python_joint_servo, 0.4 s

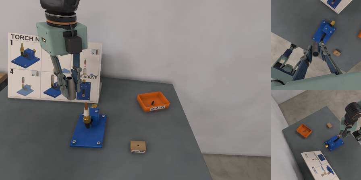R joints -9 27 -19 78 8 76 119, 564 -32 253, -1 0 -100, 78 -63 0, 25. Torso joints 354. Camera 195 -194 544, 81 -7 -59, 2 -99 15
arm.servo_j([-0.162, 0.474, -0.325, 1.364, 0.147, 1.335, 2.083])
arm.gripper.move(0.025)
torso.move(0.354)

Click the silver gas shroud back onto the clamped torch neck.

arm.servo_j([-0.092, 0.500, -0.338, 1.348, 0.159, 1.328, 2.000])
arm.gripper.move(0.000)
